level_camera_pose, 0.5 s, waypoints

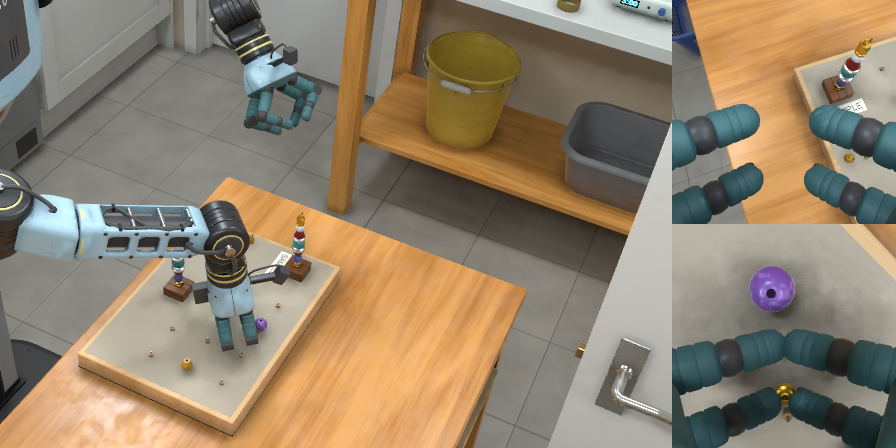R -60 1167 1029, 10 99 2, 26 0 -97, 0, tips 19 -6 108, 19 7 108, -19 10 109, -19 -9 109. L 15 982 1314, 50 71 -50, -71 0 -71, 22, tips 19 19 109, 19 -19 109, -19 -19 109, -19 19 109. Base. Camera 2086, 6 67 74, 100 -8 0
R485792507510599502526500403000t500500500i500500500m500500500r500500500 L504746578550571450429500429022t500500500i500500500m500500500r500500500 B500500500

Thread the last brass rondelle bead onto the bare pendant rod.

R485786507510599502525500403000t500501499i500499500m500498499r500502498
